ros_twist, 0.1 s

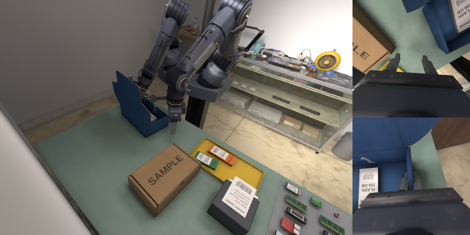R 490 -113 845, 59 -11 -80, -18 -98 0, 9. L 519 204 926, 0 1 -100, -75 -66 0, 60. Base. Camera 958 497 1405, -66 -42 -63, -60 80 10

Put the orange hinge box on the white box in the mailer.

right_twist: {linear: {x: 0.000, y: 0.000, z: 0.000}, angular: {x: 0.00, y: 0.00, z: 0.00}}
right_gripper: {position: 0.006}
left_twist: {linear: {x: -0.085, y: 0.234, z: 0.008}, angular: {x: 0.06, y: 0.01, z: -0.73}}
left_gripper: {position: 0.060}
cmd_vel: {linear: {x: 0.000, y: 0.000}, angular: {z: 0.00}}
